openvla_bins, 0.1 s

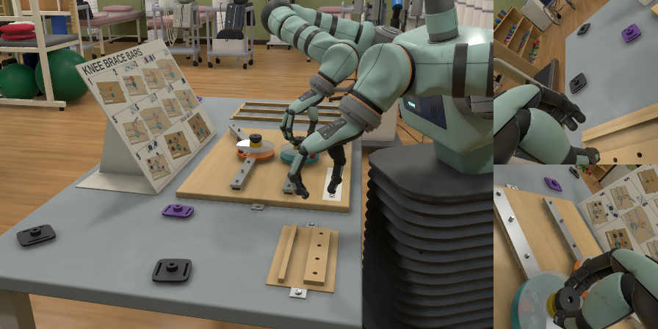R 125 -61 1122, 1 93 37, -98 8 -18, 25, tips 12 20 105, 20 58 105, 6 58 106. L 109 36 736, 1 93 37, 98 -9 18, 31, tips 13 -18 104, 20 -61 105, 5 -62 105. Base. Camera 432, -1 -93 -37

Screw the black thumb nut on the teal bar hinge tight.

128 128 128 128 111 121 86 128 128 128 128 129 128 128 129 128 128 128 128 128 128 128 98 128 128 128 128 128 128 128 128 128 128 128 128
